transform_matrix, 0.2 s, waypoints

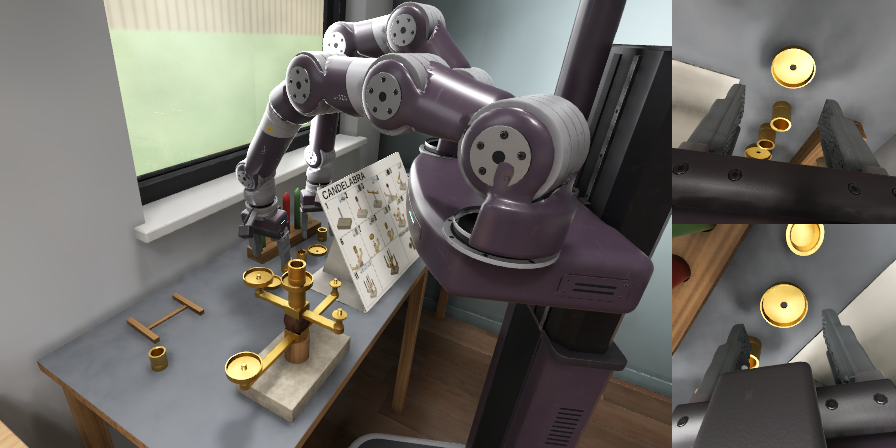R 358 -364 67, 0 1 -100, -93 -36 0, 68. L 441 -175 95, -7 -18 -98, 95 -32 -1, 68. Base. Camera 216 614 582, 8 -89 -44, -99 -12 5
right matrix: 0.355 -0.935 -0.004 0.358 -0.935 -0.355 0.006 -0.364 -0.007 0.002 -1.000 0.067; gripper: 0.068
left matrix: 0.312 0.947 -0.074 0.441 0.930 -0.321 -0.179 -0.175 -0.193 -0.013 -0.981 0.095; gripper: 0.068
base: 0.000 0.000 0.000

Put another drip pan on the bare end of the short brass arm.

right matrix: 0.356 -0.934 -0.001 0.357 -0.934 -0.356 -0.001 -0.366 0.001 0.001 -1.000 0.062
left matrix: 0.312 0.948 -0.066 0.445 0.928 -0.319 -0.194 -0.188 -0.205 0.000 -0.979 0.066
